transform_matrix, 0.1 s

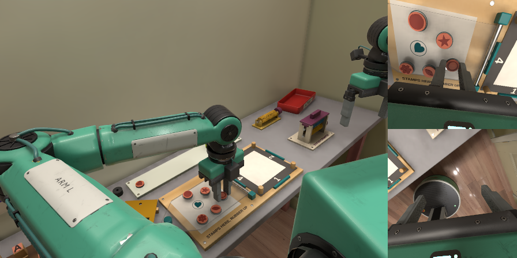R 465 -274 177, 0 0 -100, 0 -100 0, 110. L 457 128 36, 1 0 -100, 41 -91 0, 25. Camera 2 282 518, 84 -17 -51, -24 -97 -7
right matrix: 1.000 -0.001 -0.002 0.465 -0.001 -1.000 0.001 -0.274 -0.002 -0.001 -1.000 0.177; gripper: 0.110
left matrix: 0.912 0.411 0.006 0.457 0.411 -0.912 0.001 0.128 0.006 0.001 -1.000 0.036; gripper: 0.025

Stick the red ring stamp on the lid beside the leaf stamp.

right matrix: 1.000 -0.001 -0.001 0.465 -0.001 -1.000 0.000 -0.274 -0.001 0.000 -1.000 0.177
left matrix: 0.912 0.410 0.006 0.456 0.410 -0.912 0.002 0.128 0.006 0.001 -1.000 0.036; gripper: 0.040
